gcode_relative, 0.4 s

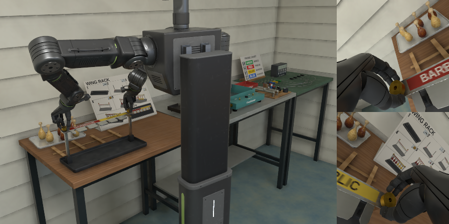R 394 84 1040, 0 0 -100, 100 -3 0, 27, tips 13 19 104, 21 59 105, 6 59 105, -9 35 47, -18 35 43. L 336 423 1040, 0 0 -100, -92 -39 0, 23, tips 12 -20 105, 20 -55 106, 5 -56 106, -8 -34 56, -18 -33 50. Base. Camera -999 740 1534, 80 -51 -32, -54 -84 -2

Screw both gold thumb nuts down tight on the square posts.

T1 G91 G1 X-0.2 Y0.6 Z0.3 A0.0 B0.0 C33.5 S36.4
T1 M100 (thumb) 0.0 -1.9 -0.2
T1 M100 (index) -1.0 1.9 0.0
T1 M100 (middle) 0.0 1.8 -0.1
T1 M100 (ring) 0.2 -0.5 5.8
T1 M100 (little) -0.4 -0.6 3.7
T2 G91 G1 X-0.3 Y-0.4 Z-0.4 A-0.1 B0.1 C-13.3 S4.8
T2 M100 (thumb) 2.0 -20.3 -6.9
T2 M100 (index) -0.8 6.5 -3.0
T2 M100 (middle) 0.0 8.9 -4.0
T2 M100 (ring) 0.0 0.8 -2.8
T2 M100 (little) 0.7 0.0 -2.5
